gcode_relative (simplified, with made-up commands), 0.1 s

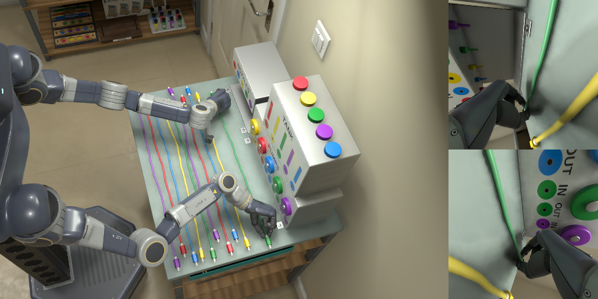R 676 -292 864, -2 -76 -65, 100 -3 0, 0, tips 15 36 124, 16 55 125, 7 44 67, -9 41 59, -21 40 54. L 672 267 865, -3 77 -64, -100 -3 0, 0, tips 15 -37 124, 17 -56 125, 7 -46 63, -10 -43 56, -22 -42 51. Base. Camera 331 -653 2194, 20 46 -87, 95 -30 6

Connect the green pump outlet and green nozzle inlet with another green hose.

T1 G91 G1 X-6.1 Y1.5 Z14.6 A0.2 B-0.2 C0.8 S0.0
T1 M100 (thumb) -0.1 -2.0 1.0
T1 M100 (index) -0.2 1.6 0.9
T1 M100 (middle) 0.0 0.1 -1.9
T2 G91 G1 X-6.2 Y-0.7 Z15.3 A0.0 B0.1 C-1.1 S0.0
T2 M100 (thumb) -0.3 2.7 0.9
T2 M100 (index) -0.9 -1.8 1.0
